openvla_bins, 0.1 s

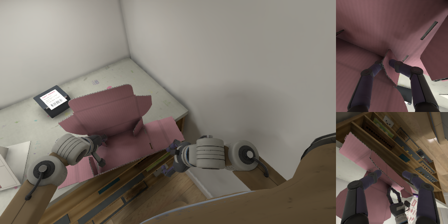R -4 166 595, -45 28 85, -28 86 -43, 48, tips 0 -32 146, 0 32 147. L -280 131 684, -7 13 99, -72 68 -14, 0, tips 0 1 141, 0 -12 148. Base. Head -27 52. Camera 655, 0 -62 -79

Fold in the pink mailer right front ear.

131 133 135 125 130 132 97 128 128 128 128 128 128 128 128 128 128 128 128 0 128 128 128 128 128 128 128 128 128 128 128
